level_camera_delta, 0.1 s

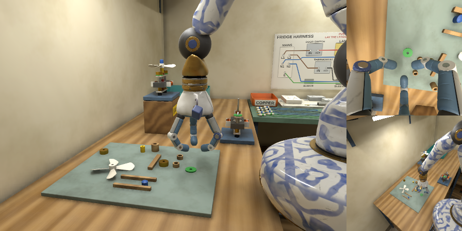R 50 230 591, 0 100 1, -85 0 52, 34, tips 0 -26 133, 22 12 133, -22 12 132. Base. Camera 290, 0 24 97, 100 1 0

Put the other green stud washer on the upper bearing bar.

R490529486500503501499i500500500m500500500 B500500500
